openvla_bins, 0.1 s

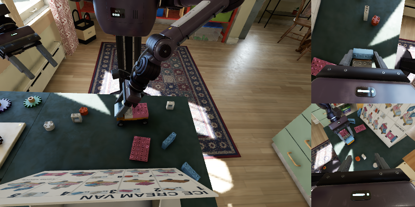R -356 -110 509, 56 76 33, -44 61 -65, 70. L -144 16 642, -57 63 52, -18 -72 67, 62. Base. Camera 553, 10 -69 -72

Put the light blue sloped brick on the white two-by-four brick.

128 128 128 128 128 128 163 129 129 129 128 129 129 122 128 128 128
